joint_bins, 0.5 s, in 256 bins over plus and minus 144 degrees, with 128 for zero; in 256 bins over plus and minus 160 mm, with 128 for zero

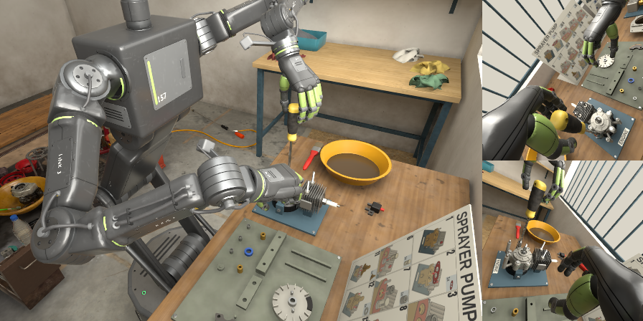R joints 44 46 -33 103 92 -68 -21, 477 -140 1013, -3 33 -95, 49 83 27, 46, tips 15 16 124, 23 77 125, 6 77 125, -10 40 66, -21 39 59. L joints 118 43 -103 124 80 -63 58, 422 75 1102, -1 1 -100, -87 49 1, 47, tips 15 -16 124, 21 -77 125, 4 -77 125, -12 -78 122, -28 -80 109. Torso joints 452. Base. Camera 651 -596 1476, -40 70 -60, 87 48 -2

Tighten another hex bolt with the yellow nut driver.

128 128 128 128 128 128 128 121 128 128 128 128 128 128 128 128 128 128 128 128 128 128 128 133 111 124 123 133 105 178 125 128 128 128 128 128 128 128 128 128 128 128 128 128 128 128 127 128 128 128
